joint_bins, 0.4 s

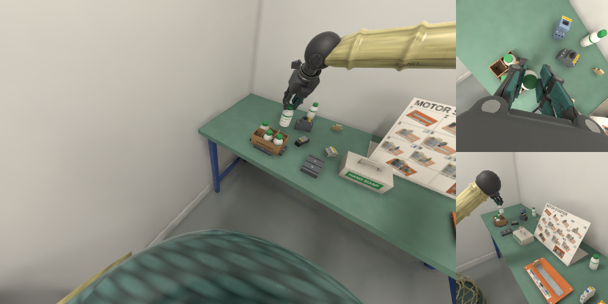R joints 128 33 64 108 97 62 55, 765 -31 235, 43 13 -90, 30 -95 1, 27. Torso joints 469. Base. Camera 125 26 557, 65 22 -73, 33 -95 0

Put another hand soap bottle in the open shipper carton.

124 130 122 137 117 121 137 48 128 128 128 128
